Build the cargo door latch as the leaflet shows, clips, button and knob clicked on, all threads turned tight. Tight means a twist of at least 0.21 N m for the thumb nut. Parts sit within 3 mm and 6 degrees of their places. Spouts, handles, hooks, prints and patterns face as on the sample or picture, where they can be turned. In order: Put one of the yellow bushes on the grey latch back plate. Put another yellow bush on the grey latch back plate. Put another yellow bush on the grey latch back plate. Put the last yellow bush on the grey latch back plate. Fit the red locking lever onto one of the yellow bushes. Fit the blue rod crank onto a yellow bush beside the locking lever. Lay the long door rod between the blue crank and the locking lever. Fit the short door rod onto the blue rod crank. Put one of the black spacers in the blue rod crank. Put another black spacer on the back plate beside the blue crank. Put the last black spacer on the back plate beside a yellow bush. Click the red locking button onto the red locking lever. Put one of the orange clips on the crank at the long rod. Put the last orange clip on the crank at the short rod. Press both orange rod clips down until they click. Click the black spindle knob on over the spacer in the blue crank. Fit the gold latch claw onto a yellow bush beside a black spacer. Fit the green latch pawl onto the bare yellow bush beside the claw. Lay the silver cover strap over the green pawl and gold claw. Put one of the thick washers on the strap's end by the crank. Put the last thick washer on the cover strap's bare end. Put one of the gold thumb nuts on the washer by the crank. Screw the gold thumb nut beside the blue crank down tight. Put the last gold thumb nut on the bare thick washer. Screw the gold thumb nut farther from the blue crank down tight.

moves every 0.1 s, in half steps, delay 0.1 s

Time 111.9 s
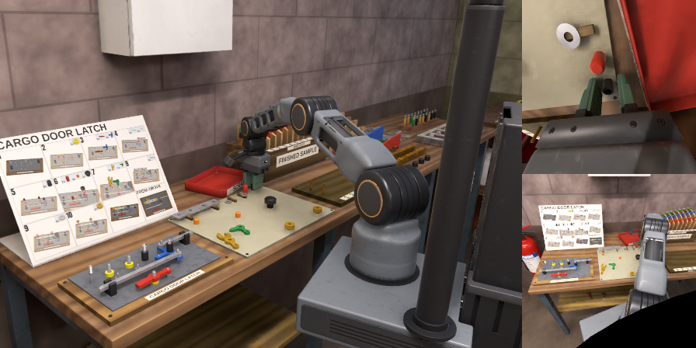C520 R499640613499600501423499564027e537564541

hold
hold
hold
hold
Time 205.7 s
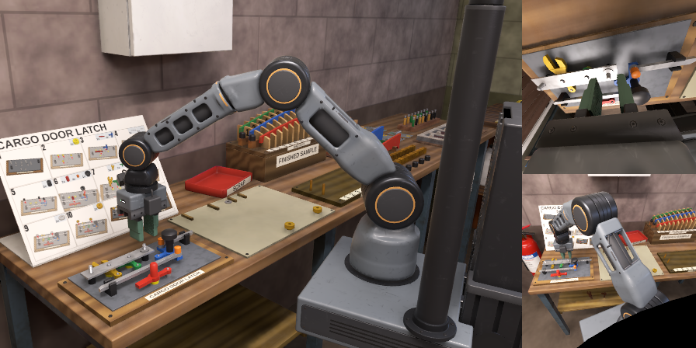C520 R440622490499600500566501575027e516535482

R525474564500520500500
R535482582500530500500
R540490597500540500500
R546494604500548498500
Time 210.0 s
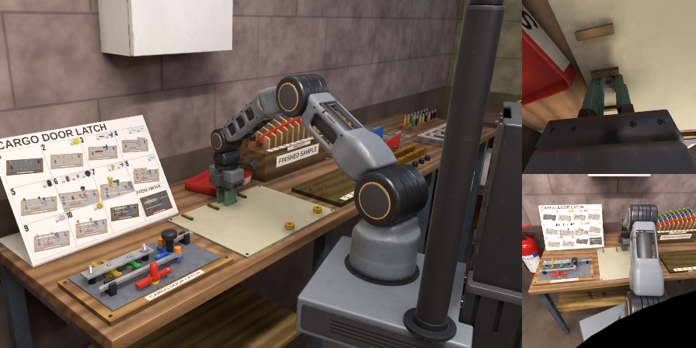C520 R479642582500600501577501436020e528549526

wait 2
R500492500
R500478498
R499456496500496500500
R496438489500490500500
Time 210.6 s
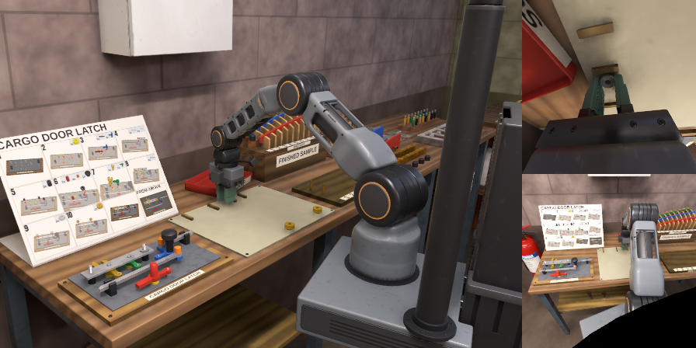C520 R479637581500600501577501437020e528547525

R490432482500486500500
R486438472500484500500
R481450461498484500500
R477458452498484500500
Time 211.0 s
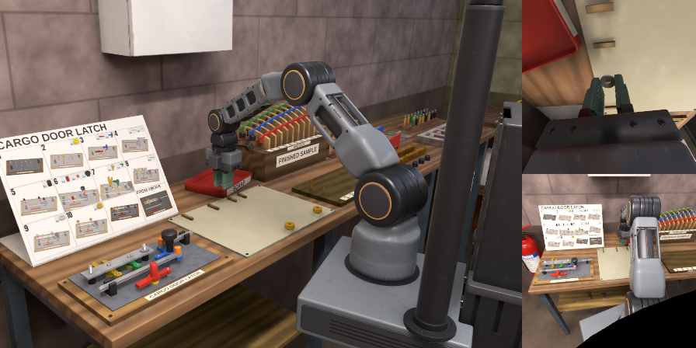C520 R476624576499600501584501446020e530540520

R472470441500480500500
R467480433500476500500
R463490422500474500500
R458496413500470500500
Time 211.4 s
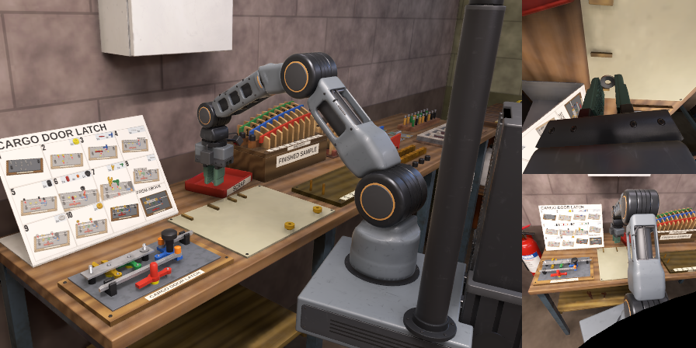C520 R469620562499600501592501460020e529535512

R455498409500466500500
R453498406500462500500
R453500404498462500500
R457500407498462500500
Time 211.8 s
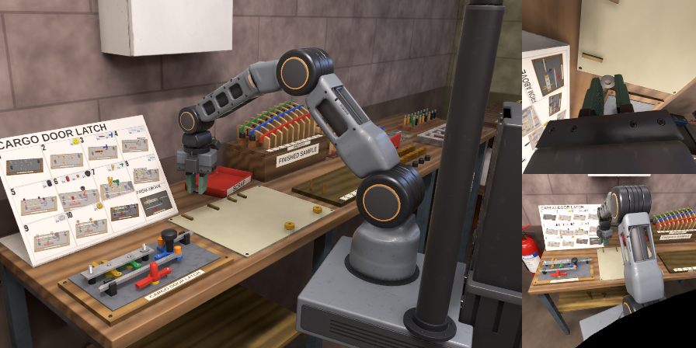C520 R460620542499600501599501485020e526533503

R456500411500462500500
R456500411500462500500
R456500411500462500500
R456500411500462500500
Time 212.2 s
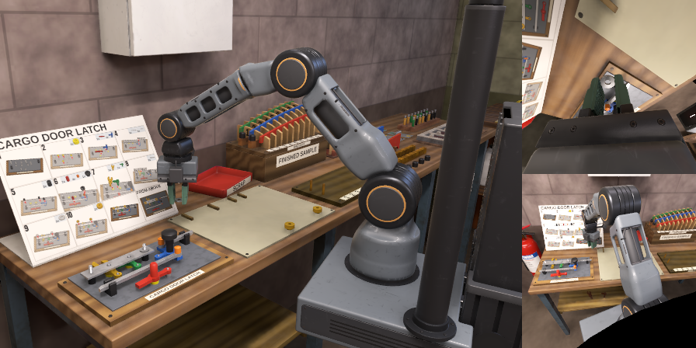C520 R450620524499600501599501513020e522533496

R455500409498460500500
R455500409498462500500
R455500407500462500500
R453500404500462500500
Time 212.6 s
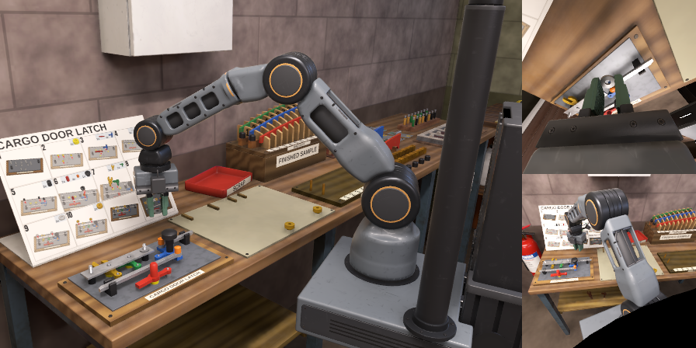C520 R441619505499600501592500540020e517535488

R452500402500462500500
R450500400498464502500
R452502400498466502500
R452504400500468500500
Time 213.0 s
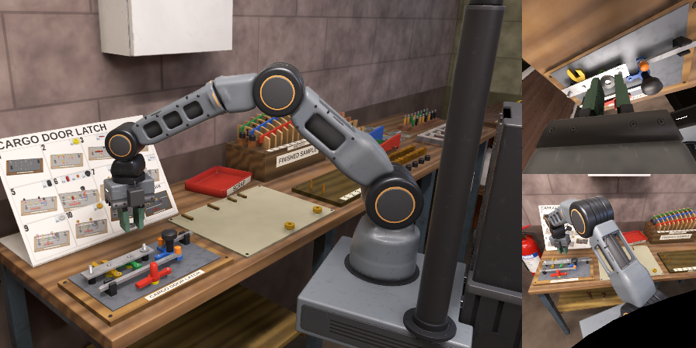C520 R431620484499600500578501562020e510541479

R452508402500472500500
R457514409500476500500
R466522428500482500500
R475530448500488500500
